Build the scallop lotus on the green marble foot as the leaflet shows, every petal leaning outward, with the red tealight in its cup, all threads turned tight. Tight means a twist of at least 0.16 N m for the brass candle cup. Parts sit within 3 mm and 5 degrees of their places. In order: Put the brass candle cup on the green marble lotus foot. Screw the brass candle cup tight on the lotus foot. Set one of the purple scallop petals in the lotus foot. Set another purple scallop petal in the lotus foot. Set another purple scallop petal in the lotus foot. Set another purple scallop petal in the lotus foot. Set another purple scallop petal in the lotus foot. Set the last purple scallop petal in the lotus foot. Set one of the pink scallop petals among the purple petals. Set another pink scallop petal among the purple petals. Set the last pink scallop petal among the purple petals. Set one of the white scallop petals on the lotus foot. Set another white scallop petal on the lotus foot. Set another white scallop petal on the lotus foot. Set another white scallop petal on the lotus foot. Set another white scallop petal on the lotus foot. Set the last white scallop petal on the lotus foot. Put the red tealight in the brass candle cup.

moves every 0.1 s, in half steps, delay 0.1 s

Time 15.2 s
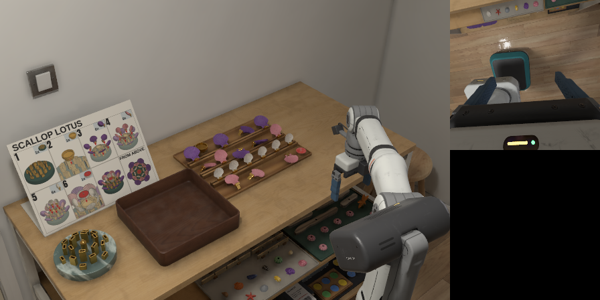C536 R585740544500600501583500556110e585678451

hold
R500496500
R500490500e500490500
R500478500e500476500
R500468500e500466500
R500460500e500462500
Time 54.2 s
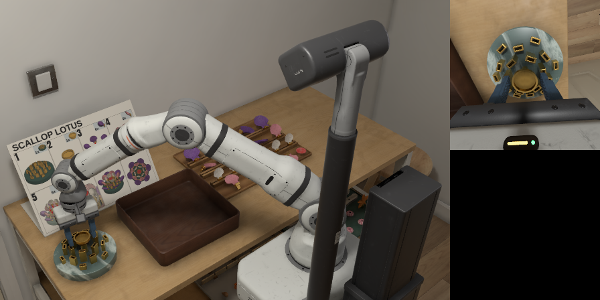C536 R396776533500600500419500441055e476671523

R500500500498402499480
R500500500500436500500
R503498500500474500500
R501500498500492500500
R500500500
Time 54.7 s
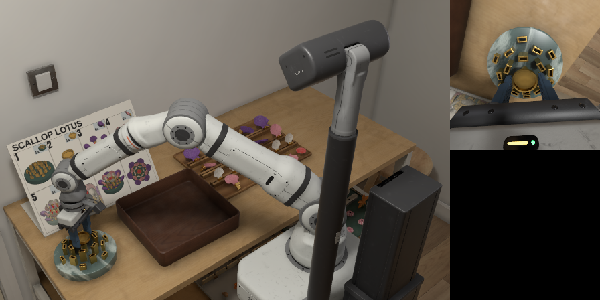C536 R397776533500600500465500406045e476671523

hold
hold
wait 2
R498500499500544500500
R498500499502588501500
R498500499502604501500
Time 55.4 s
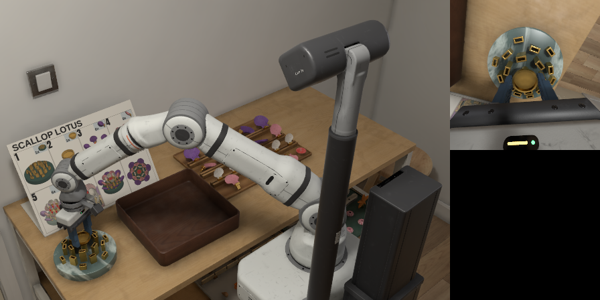C536 R397776533500600500446500416045e476671523

R500500500502604501500
R500500500502604501500
R500500500502604501500
R500500500502604501500
R500500500502604501500
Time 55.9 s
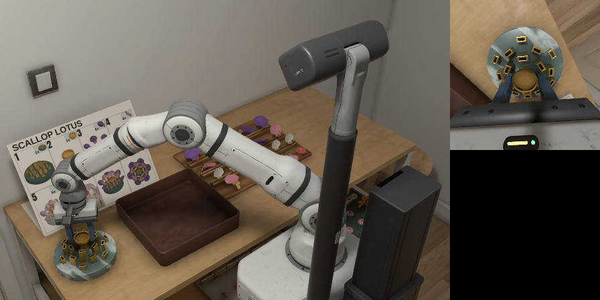C536 R396776533500600500400500496045e476671523

R502502501502604501500
R502502501502604501500
R502502501502604501500
R502502501502604501500
R503502500502604501500
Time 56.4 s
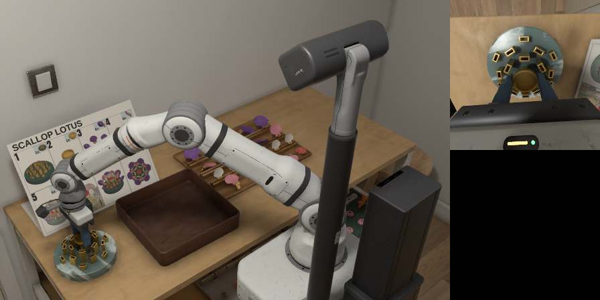C536 R396776533500600500440500580045e476672523

R503502500503604502500
R503502500503604502500
R503502500503604500500
R503502500503604500500
R504502498503604500500
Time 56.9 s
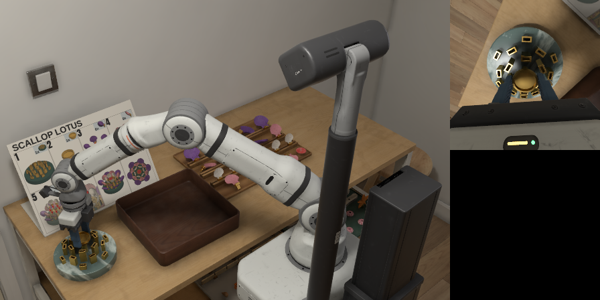C536 R396776533500600500533500595045e476671523

R504502498503604500500
R502502497501604498500
R502502497501604498500
R502502497501604498500
R502502497501604498500
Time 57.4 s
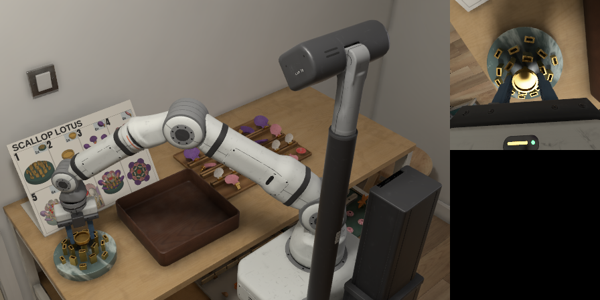C536 R396776533500600501596500526045e476671523

R502502497500604500500
R502502497500604500500
R501502496500604500500
R501502496500604500500
R500502497500604500500
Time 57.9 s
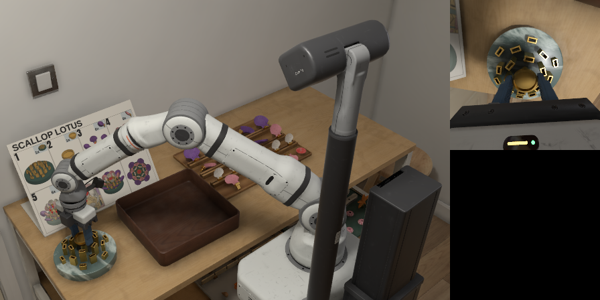C536 R397776533500600500576500435045e476672523

R500502497500604500500
R500502497502598501510
R500502497502564501500
R500502497500528500500
hold
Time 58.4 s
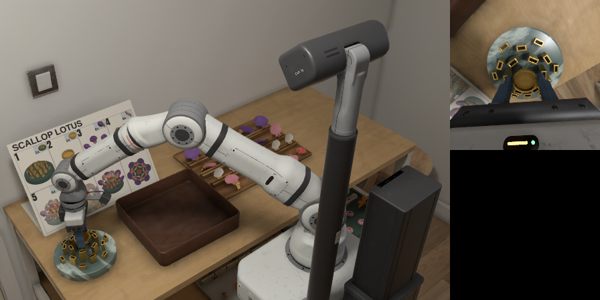C536 R397776533500600500510500400050e476672523

hold
hold
R500498500
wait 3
R500500500500454500500
R500500500500408500500
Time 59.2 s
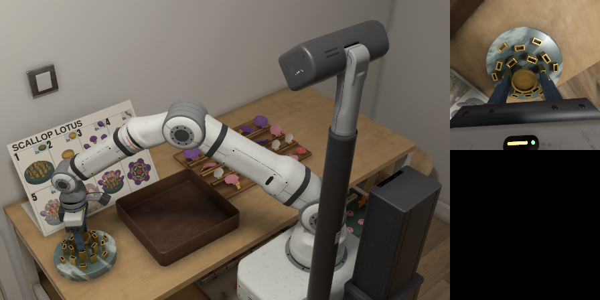C536 R397776533500600500508500400055e476672523

R500500500500392500500
R500500500500390500500
R500498500498390499500
R502498501498390499500
R502500501498390499500
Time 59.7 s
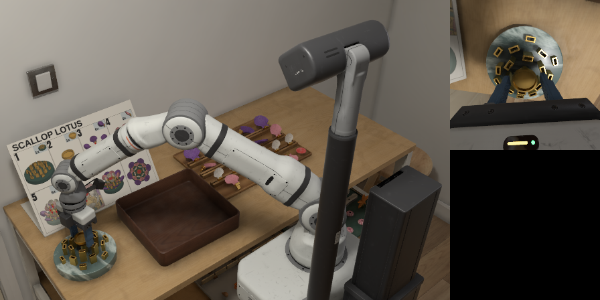C536 R396776533500600500586500448055e476672523

R500500500500390500500
R500500500500390500500
R500500500500390500500
R500500500500390497500
R500500500500390497500
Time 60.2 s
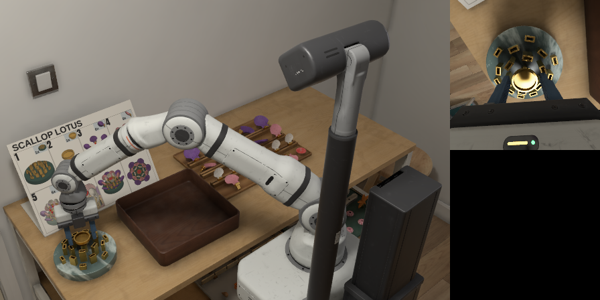C536 R397776533500600501589500547055e476671522

R500500500500390500500
R500498500500398500480
R500498500500434500500
R500500500500472500500
R502500501500492500500
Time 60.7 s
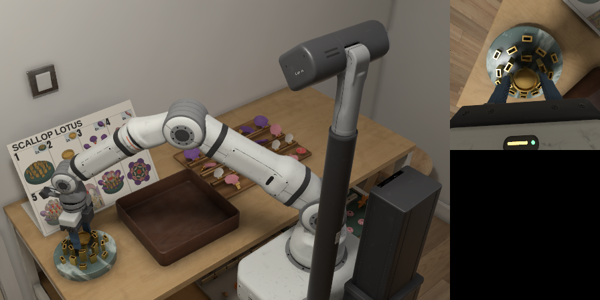C536 R396776533500600501519499598052e476671522

R501498498
hold
hold
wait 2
R501498498500542500500
R501500498500584500500
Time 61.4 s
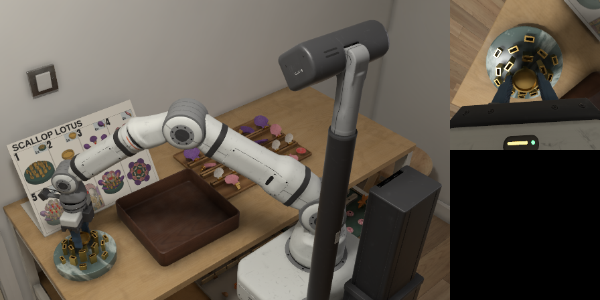C536 R396777533500600501519499598045e476671522

R501500498500602500500
R501500498500602500500
R501500498502602501500
R501500498502600501500
R501500498500590500500
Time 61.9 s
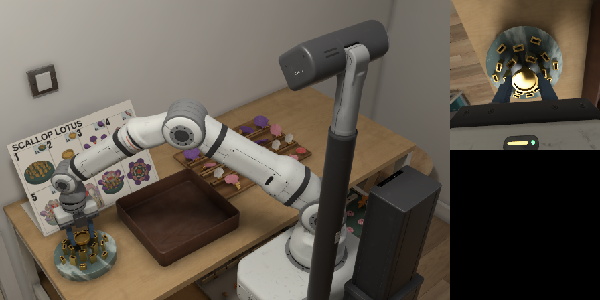C536 R396777533500600501590499544045e476672522

R501500498500576500500
R501500498500562500500
R501500498500550500500
R501500498500542500500
R501500498502536501500
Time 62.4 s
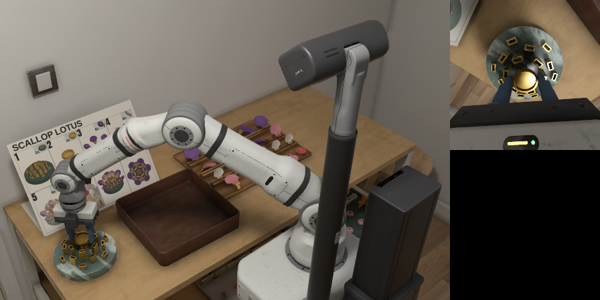C536 R396777533501600500599499484045e476672523

R501498498502528501500
R501498498500520500500
hold
hold
R501498498499530502500
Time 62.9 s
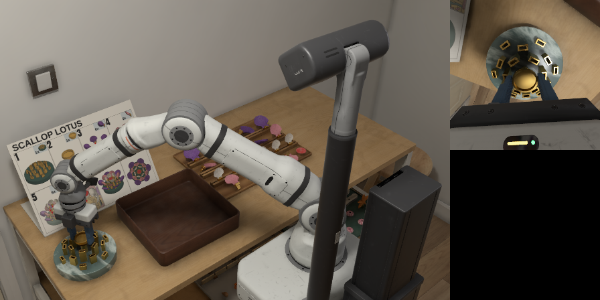C536 R396777533501600501594499466045e476672523

R501498498500554503500
R501498498502540501500
hold
hold
hold
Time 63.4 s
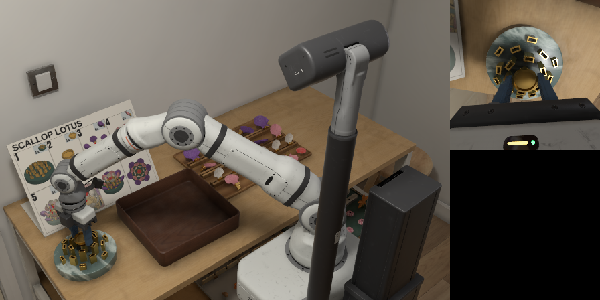C536 R396777533501600500582499443045e476672523

R501498498499512502500
R501498498499522502500
R501498498502516501500
hold
hold
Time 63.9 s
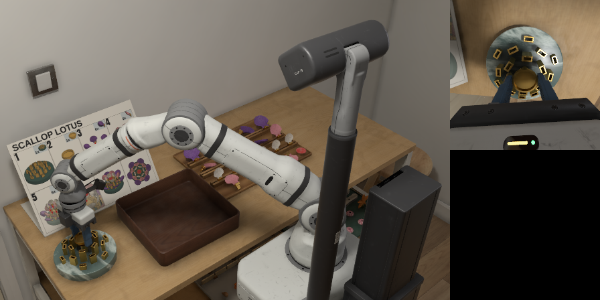C536 R396777533501600500576499435045e476672523

R501498498500500500500
hold
hold
hold
R501498498500500500510
R501498498500500500509
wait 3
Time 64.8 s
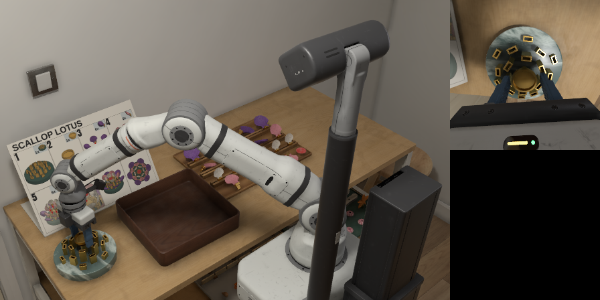C536 R397776533501600500576499435054e476672523

R500488503500502500500
R504472505
R524464525500498503500
R553468553500490500521
R573478576500474500500
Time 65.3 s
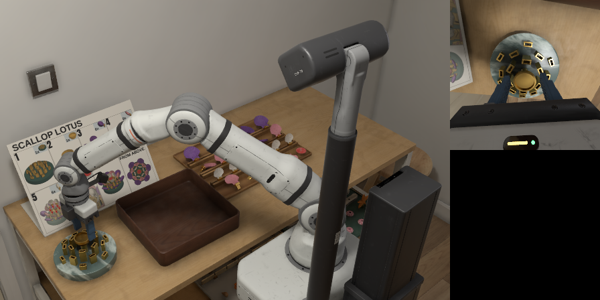C536 R400771537500600501577500436054e478668523

R584492589501458498500
R587502591502436497500
R587504591501418496500
R585504587501408496500
R583502586501404496500
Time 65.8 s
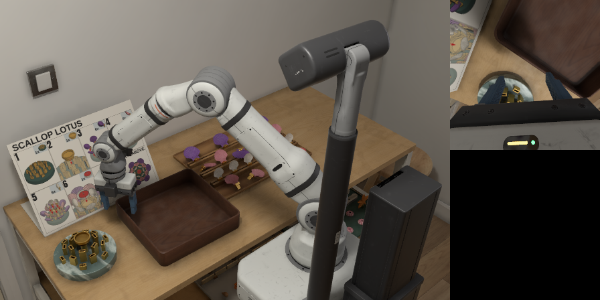C536 R423770560501600502599499486075e491656534

R583502586502402494500
R582504588500402493500
R582504585500402493500
R582504585500402493500
R582502585500402493500
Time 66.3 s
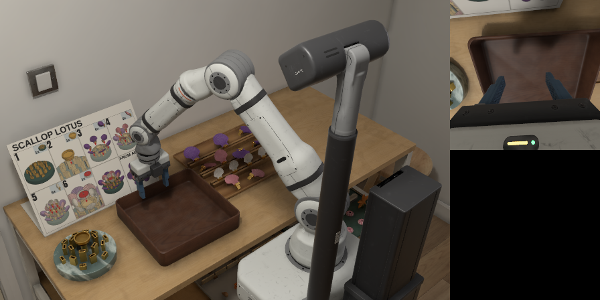C536 R445771583503600505572495569075e501651545

R579504585499404492500
R580504584499404492500
R580504584499404492500
R580502584499404492500
R580504584498404489500
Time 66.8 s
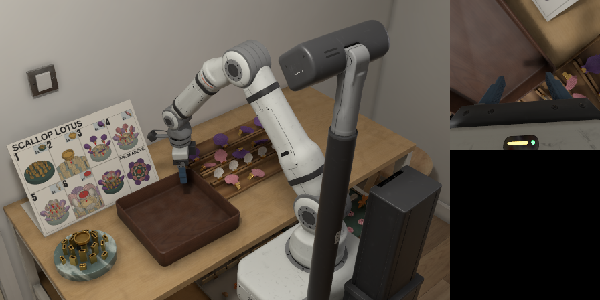C536 R467772606504600507490493599075e512649555

R580504584498404489500
R579504585497404490500
R581504586497406490500
R582504588497408488500
R582504588497418490500
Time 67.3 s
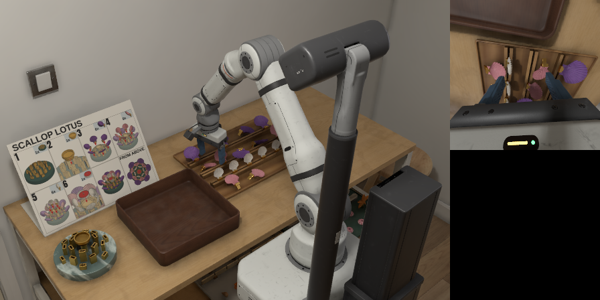C536 R489774629506599509417500555075e521651567

R584506589496432492500
R578508580499452494500
R565512567501472496500
R545516548500486497500
R526518529
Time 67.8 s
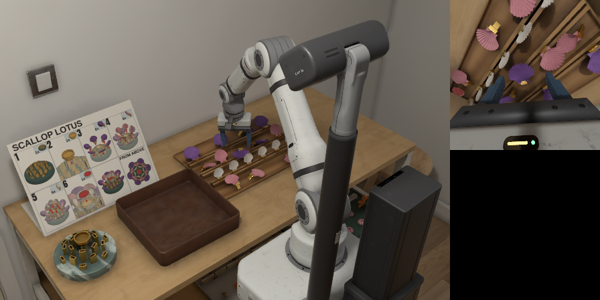C536 R509776650508599511401506511075e531656579

R512512511
R503504502
hold
hold
R498514499506504499500
